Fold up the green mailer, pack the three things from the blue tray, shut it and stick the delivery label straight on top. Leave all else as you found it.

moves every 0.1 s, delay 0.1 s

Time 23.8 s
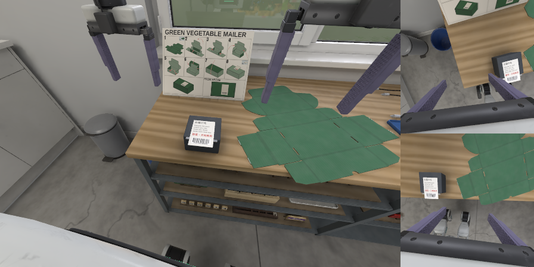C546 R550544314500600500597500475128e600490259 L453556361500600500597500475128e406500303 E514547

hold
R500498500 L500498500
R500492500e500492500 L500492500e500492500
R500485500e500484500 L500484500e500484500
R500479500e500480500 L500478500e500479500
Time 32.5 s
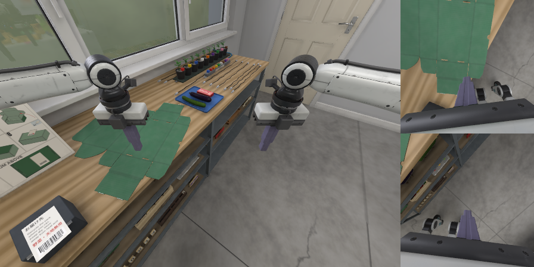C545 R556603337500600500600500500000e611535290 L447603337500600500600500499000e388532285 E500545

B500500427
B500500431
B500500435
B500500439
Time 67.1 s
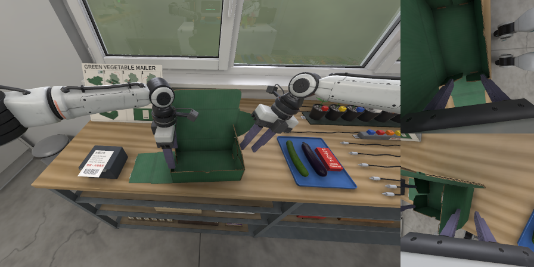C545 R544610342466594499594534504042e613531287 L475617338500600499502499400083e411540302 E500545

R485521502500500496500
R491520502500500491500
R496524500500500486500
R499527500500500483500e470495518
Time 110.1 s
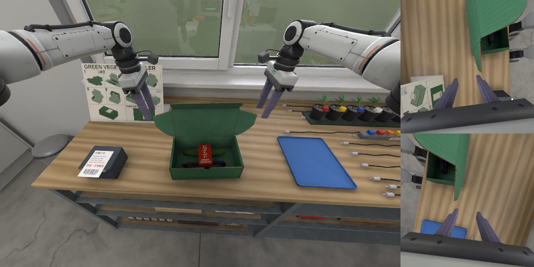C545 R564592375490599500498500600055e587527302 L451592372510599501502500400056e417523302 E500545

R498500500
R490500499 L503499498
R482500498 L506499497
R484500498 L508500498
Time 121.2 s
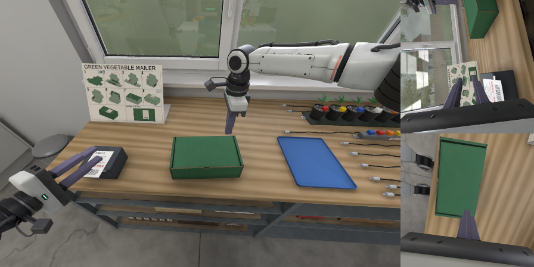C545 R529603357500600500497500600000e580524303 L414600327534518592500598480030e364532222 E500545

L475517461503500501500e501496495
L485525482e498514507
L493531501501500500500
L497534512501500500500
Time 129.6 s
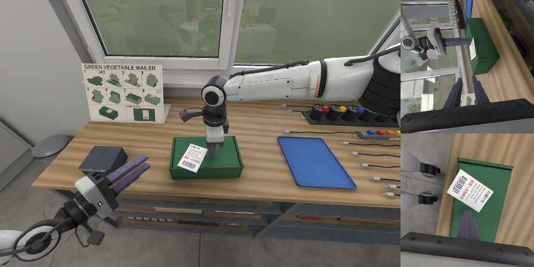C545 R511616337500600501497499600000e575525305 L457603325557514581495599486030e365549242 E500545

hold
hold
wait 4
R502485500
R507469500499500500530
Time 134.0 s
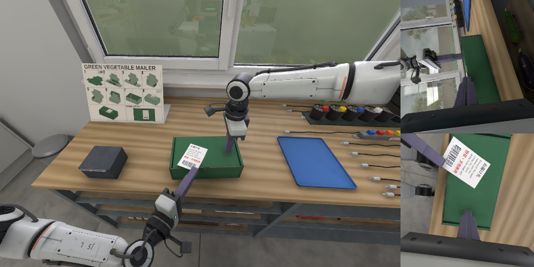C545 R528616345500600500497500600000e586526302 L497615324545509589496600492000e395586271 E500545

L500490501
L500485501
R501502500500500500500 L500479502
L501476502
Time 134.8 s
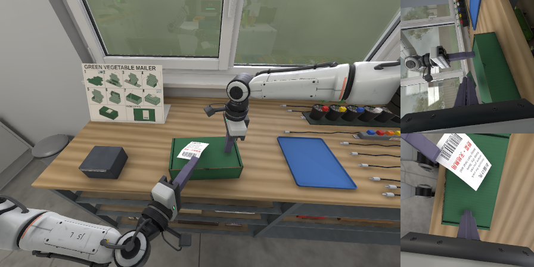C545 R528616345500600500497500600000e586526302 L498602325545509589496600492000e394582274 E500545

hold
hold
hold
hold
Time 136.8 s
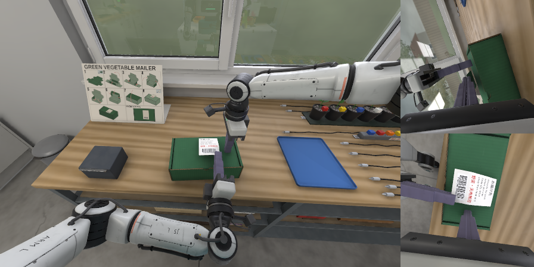C545 R528616345500600500497500600000e586526302 L517608335506508599481598493000e438599279 E500545

L500508500498501500500
L501508498496501500500
L501505499497500500500
L500502500
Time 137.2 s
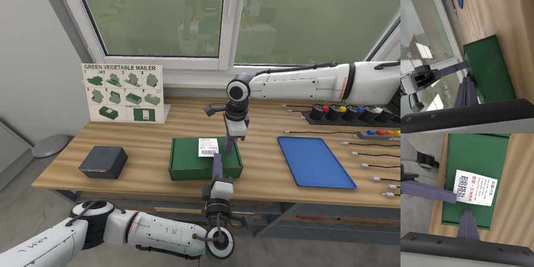C545 R528616345500600500497500600000e586526302 L517611335508511599481598491000e437599278 E500545

hold
hold
R496492504500499500500 L501500498500499500500
R490484509 L503500497500498500500
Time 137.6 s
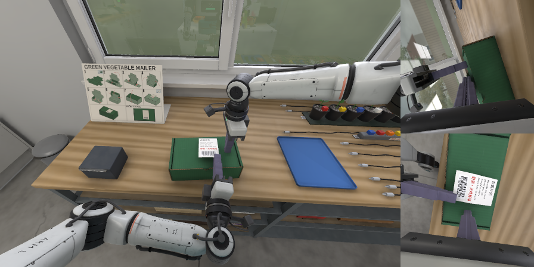C545 R528616345500600500497500600000e586526302 L517612335507512599481598490000e437600278 E500545

R478486514 L503500496500497500500
R469494517 L502500496500497500500
R466498517 L501501497500498500500
R468500516e461504506
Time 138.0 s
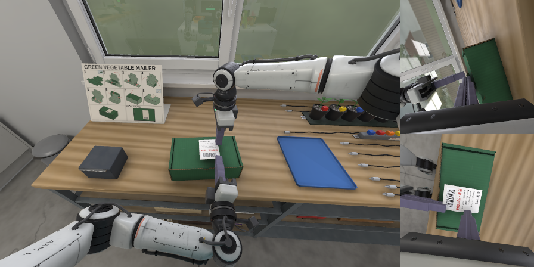C545 R517612351500600499496501600000e576527305 L518612333503512599481598489000e441601276 E500545

R479507511e472506504
R490513506
R497514502 L500498501
R499510501 L500497501500500500513
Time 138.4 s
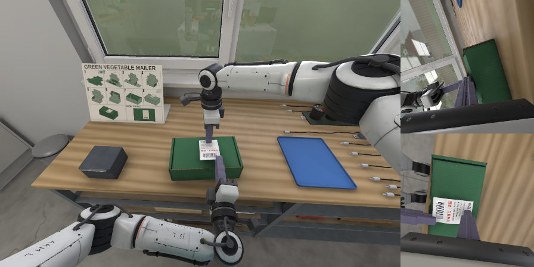C545 R510615355500600499496501600000e564530306 L518612333503512599481598489000e441601276 E500545

R500505500 L500497500
R500505500
hold
L500500498500501500500
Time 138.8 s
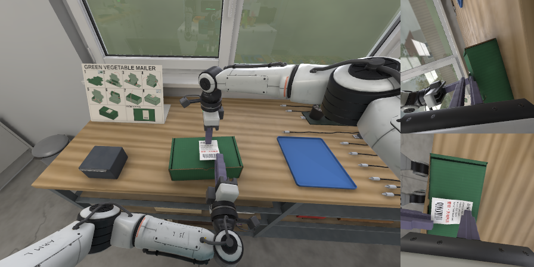C545 R510616356500600500496500600000e564531307 L518611334503512599481598489013e441601277 E500545

L500499489500505500500
R500503500 L497497480500509500500e480498502
R500498499 L487492482500512500500
R500492496 L476487491500514500517
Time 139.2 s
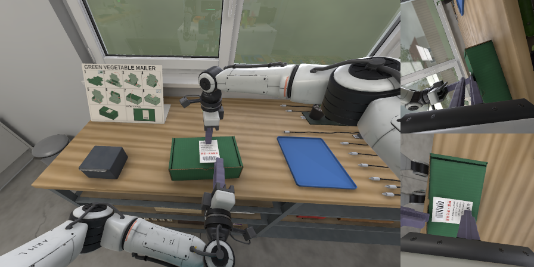C545 R510616355500600500496500600000e564531307 L517609327513512598481598491013e437600277 E500545

R500493481 L468488495500511500500
R501500469 L464492496500507500500
R502507476e512494498 L462496497501505500500e451479496
R501511491 L459498498501504500500e451475492
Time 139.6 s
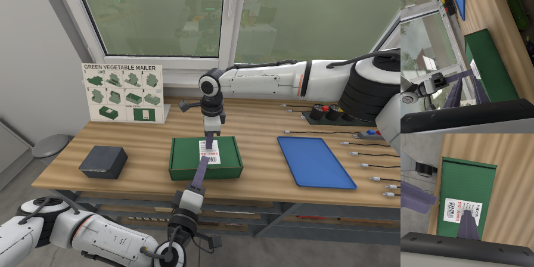C545 R510615347500600501496499600000e569528306 L502605325528512595479598494030e413593278 E500545

R500508498 L457499499500503500500e451473486
L458498499500503500500e453472481
L458498499502502499500e457472478
L458497499504501499500e461472475
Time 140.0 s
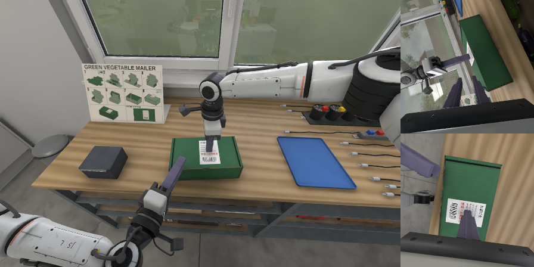C545 R510616346500600501496499600000e570528306 L484604324533511594479598496030e391581272 E500545

L458498499503503499500e463468471
R500504499 L458498499502504499500e464464467
R500498499 L458498499501503499500e469464465
R500492495 L461499498500502500500e476467467
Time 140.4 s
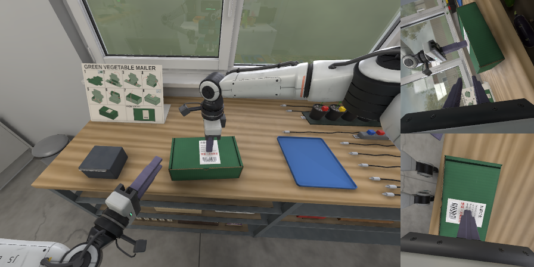C545 R510616345500600501496499600000e570527306 L465603323537507593481598500030e374567259 E500545

R501493481 L476499499
R502500469 L492499499
R501508477 L500499500501500500500
R500511491
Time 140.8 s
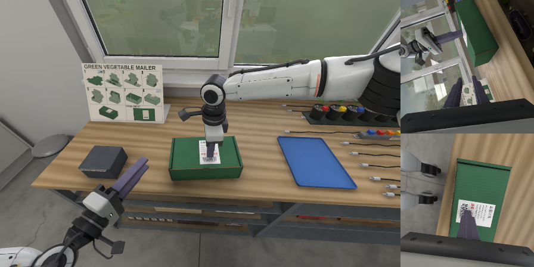C545 R510615336500600500496500600000e574525305 L456602323539507592481598501030e368557250 E500545

R500508498 L500501501
hold
hold
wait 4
R502487500
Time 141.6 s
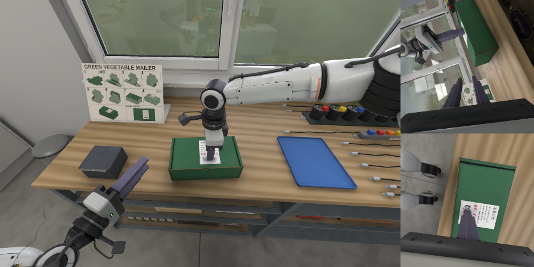C545 R510616336500600501496499600000e575525305 L457603323539506592481598501030e368558250 E500545

R506470500499500500530e507482495
R519467501
R533477500
R542485501
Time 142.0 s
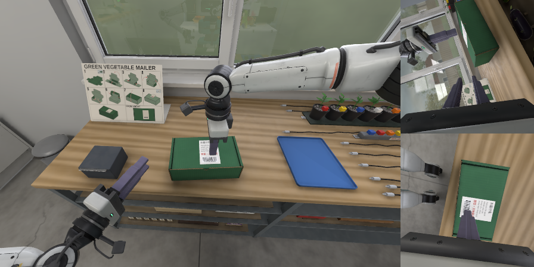C545 R514607336500600500496500600000e579520303 L457603323539506592481598501030e368558250 E500545

R545488502e535493485
R546488502e534493483
R547489501e534496481
R547490501
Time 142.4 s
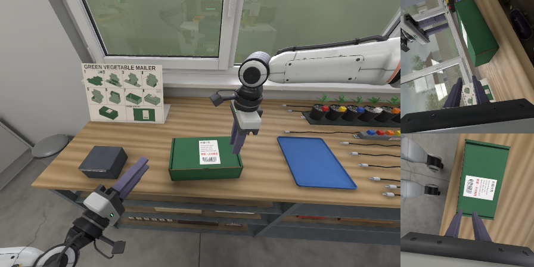C545 R534601336499600500496500600030e595517296 L457603323539506592481598501030e368558250 E500545

R543490501
R526493501
hold
R500501500
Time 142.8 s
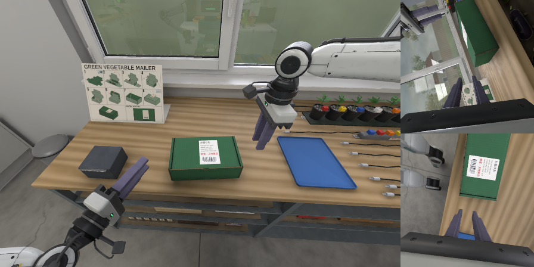C545 R551597336499600500496500600030e607517288 L457603323539506592481598501030e368558250 E500545

hold
hold
hold
hold
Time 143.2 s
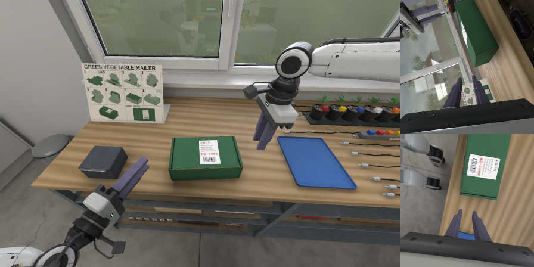C545 R551597336500600500496500600030e607517288 L457603323539506592481598501030e368558250 E500545

hold
hold
hold
hold
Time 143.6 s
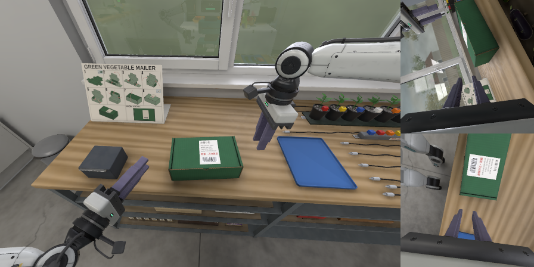C545 R551597336500600500496500600030e607517288 L457603323539506592481598501030e368558250 E500545

hold
hold
hold
hold
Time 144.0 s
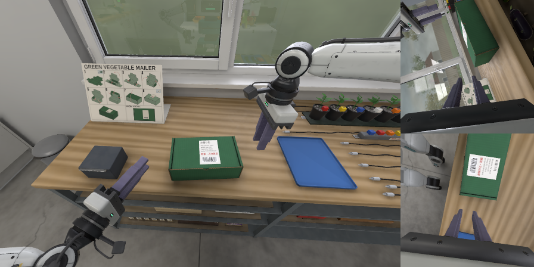C545 R551597336500600500496500600030e607517288 L457603323539507592481598501030e368558250 E500545

done
